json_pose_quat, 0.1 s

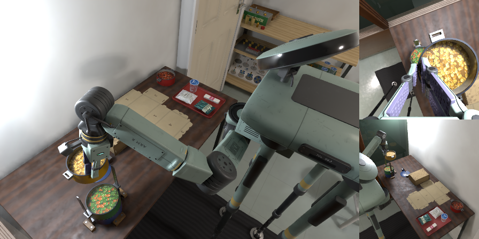R 503 502 306, 7 20 -98, 93 -37 -1, 7. Base. Camera 130 686 925, 34 -60 -72, -83 -55 8
{"arm": {"position": [0.503, 0.502, 0.306], "rotation": [0.063, -0.822, -0.559, -0.086], "gripper": 0.007}, "base": [0.000, 0.000, 0.000]}

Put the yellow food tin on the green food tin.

{"arm": {"position": [0.483, 0.501, 0.309], "rotation": [0.060, -0.819, -0.564, -0.087], "gripper": 0.000}}
